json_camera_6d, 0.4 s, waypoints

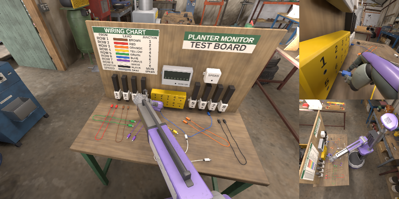R 83 56 1076, 22 29 93, 96 10 -26, 0, tips 15 39 120, 16 62 122, 7 33 70, -8 29 64, -17 31 56. Base. Camera 1692, 0 -74 -67
{"arm": {"position": [0.083, 0.056, 1.076], "rotation": [0.167, -0.952, 0.256, 0.961, 0.099, -0.259], "gripper": 0.000, "thumb": [0.015, 0.039, 0.120], "index": [0.016, 0.062, 0.122], "middle": [0.007, 0.033, 0.070], "ring": [-0.008, 0.029, 0.064], "little": [-0.017, 0.031, 0.056]}, "base": [0.000, 0.000, 0.000]}

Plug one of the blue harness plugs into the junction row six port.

{"arm": {"position": [0.083, 0.055, 1.079], "rotation": [0.167, -0.954, 0.248, 0.961, 0.101, -0.259], "gripper": 0.000, "thumb": [0.021, 0.066, 0.105], "index": [0.022, 0.029, 0.108], "middle": [0.007, 0.032, 0.070], "ring": [-0.008, 0.029, 0.063], "little": [-0.017, 0.031, 0.057]}, "base": [0.000, 0.000, 0.000]}
